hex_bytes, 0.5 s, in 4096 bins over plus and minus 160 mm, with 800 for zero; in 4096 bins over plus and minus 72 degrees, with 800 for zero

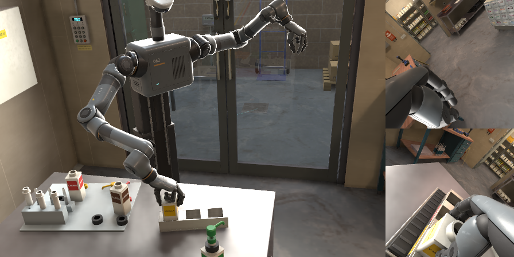R -156 918 1267, -1 100 0, 100 1 3, 50, tips 17 14 123, 27 81 125, 6 81 125, -14 43 57. L 464 527 1892, 0 100 0, -87 0 49, 5, tips 17 -36 124, 24 -57 125, 6 -57 125, -13 -40 67. Base. Camera 1906, -3 43 90, 100 7 0

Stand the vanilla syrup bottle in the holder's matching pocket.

8018048078008008004D47E663983D8169108128009248247FF7F2826800800800800800800F2F800800800800800800800800800800800800800800800
